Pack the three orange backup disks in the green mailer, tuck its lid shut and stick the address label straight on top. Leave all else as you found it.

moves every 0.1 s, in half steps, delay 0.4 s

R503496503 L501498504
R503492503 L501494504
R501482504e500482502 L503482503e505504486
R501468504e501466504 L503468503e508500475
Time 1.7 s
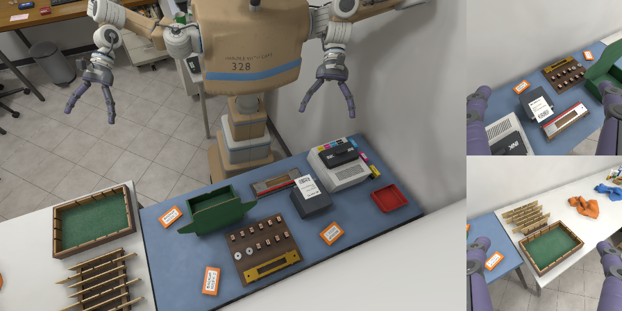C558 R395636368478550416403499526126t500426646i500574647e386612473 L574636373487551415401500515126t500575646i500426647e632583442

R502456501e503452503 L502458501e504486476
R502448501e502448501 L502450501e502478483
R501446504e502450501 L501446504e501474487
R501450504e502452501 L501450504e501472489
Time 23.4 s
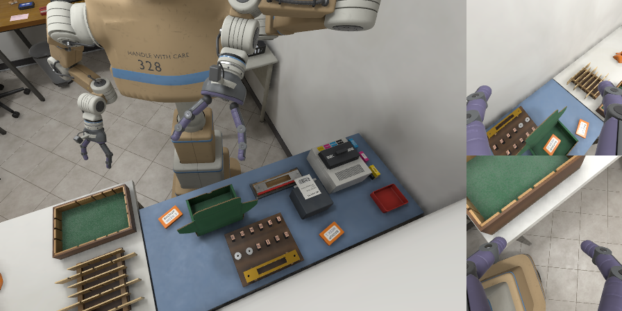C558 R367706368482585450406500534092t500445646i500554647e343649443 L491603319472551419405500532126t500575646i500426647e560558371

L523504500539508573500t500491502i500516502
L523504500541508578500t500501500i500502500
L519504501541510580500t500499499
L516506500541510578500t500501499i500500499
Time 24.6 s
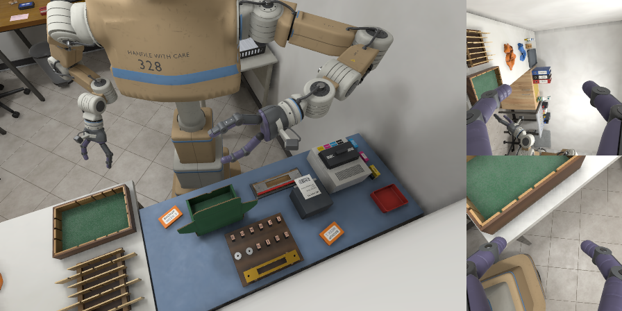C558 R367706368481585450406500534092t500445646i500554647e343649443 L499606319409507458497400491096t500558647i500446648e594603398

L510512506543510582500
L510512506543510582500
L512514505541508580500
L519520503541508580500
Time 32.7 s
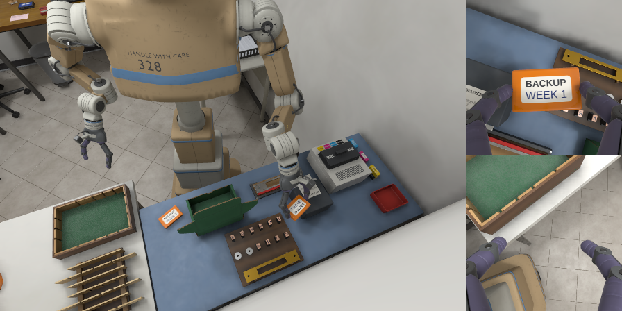C558 R367706368481585450406500534092t500445646i500554647e343649443 L553692323529585456426491433079t500550646i500455647e560658409

L424510557508512500500
L418518519504518499500
L410524486501522498500
L406526462500524498500
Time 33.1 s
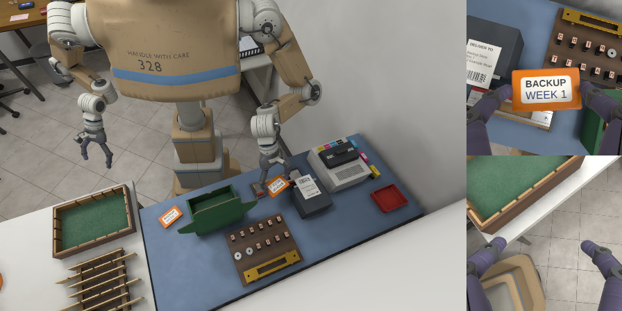C558 R367706368481585450406500534092t500445646i500554647e344650443 L540693341526588459422494438079t500550646i500455647e569654412

L405528450498528499500
L404528446497528497500
L406528447497528497500
L409526449498526499500
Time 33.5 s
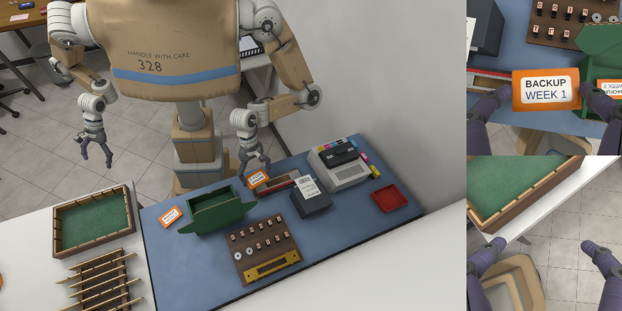C558 R367706368481585450406500534092t500445646i500554647e344650443 L522697346522589459415497448079t500550646i500455647e565655405

L418524455496524499500
L437518464496520499500
L463510476498512499500
L483506490498506500500
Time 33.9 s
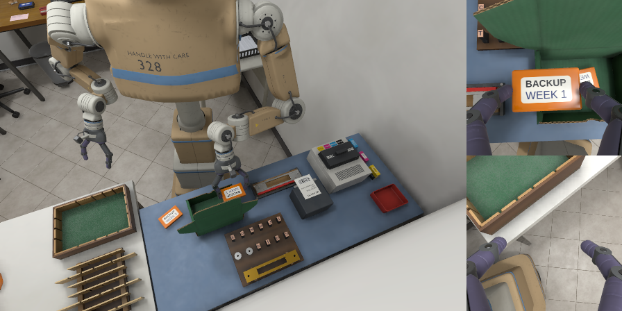C558 R367706368481585450406500534092t500445646i500554647e344650443 L498704333515587454405500468079t500550646i500455647e546659393

hold
hold
hold
hold
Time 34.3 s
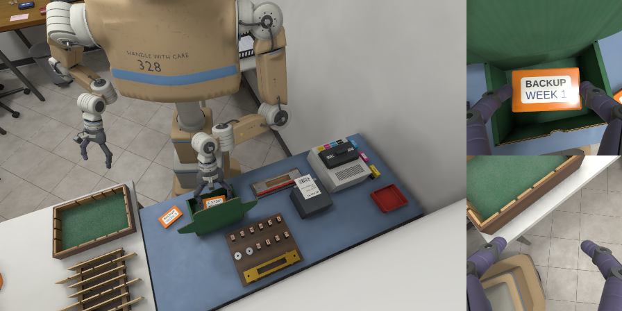C558 R367706368481585450406500534092t500445646i500554647e344650443 L486708326511586450402501479079t500550646i500455647e538659389

hold
hold
hold
L503498503
